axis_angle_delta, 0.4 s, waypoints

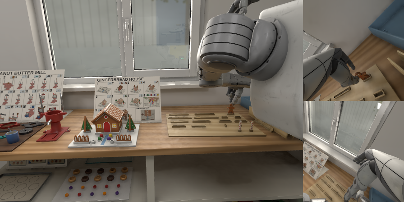R 539 -56 1395, 17 28 -94, 98 4 19, 104, tips 9 -10 133, 25 112 135, 7 113 135, -11 113 131. L 699 -210 949, 9 17 -98, -99 12 -7, 13, tips 15 -30 135, 17 -72 135, 7 -47 81, -11 -43 71. Base. Camera -309 477 1281, 95 -15 -27, -16 -99 -2

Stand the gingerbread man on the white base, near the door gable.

right position: 0.0 0.0 0.0; rotation: -1.00 0.01 -0.02 0.1
left position: 0.2 0.3 -1.9; rotation: -0.93 -0.24 -0.27 0.1; gripper: 0.2; thumb: 0.2 -0.9 0.0; index: 0.0 0.7 0.0; middle: 0.0 0.0 0.0; ring: 0.0 0.0 0.0
base: 0.0 0.0 0.0
